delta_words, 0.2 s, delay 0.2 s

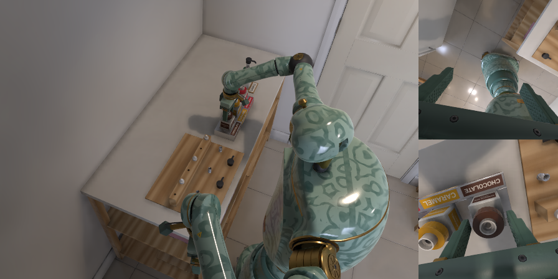R 124 1168 1110, 0 100 0, -46 -1 -89, 59. L 2 884 348, 0 100 0, 15 0 99, 110. Base. Camera 1292, 2 77 63, 100 -3 0

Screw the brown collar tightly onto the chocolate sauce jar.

R left 1 ccw 29 L right 0 B500500500
